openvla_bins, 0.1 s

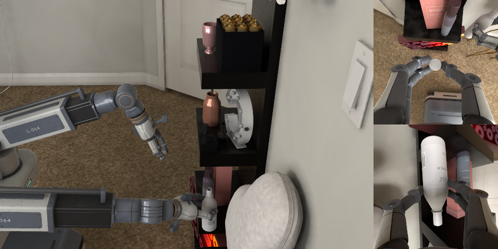R 68 265 1243, 69 10 72, -64 -38 67, 41, tips 0 -30 145, 12 28 147, -12 28 147. L -86 98 1328, 43 77 48, 5 51 -86, 16, tips 0 17 145, 12 -16 146, -12 -15 147. Camera 967, 0 -86 -50

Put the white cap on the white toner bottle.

113 128 128 126 127 127 53 128 128 128 128 128 128 128 128 128 127 134 111 128 128 129 2 128 128 128 128 128 128 128 128 128
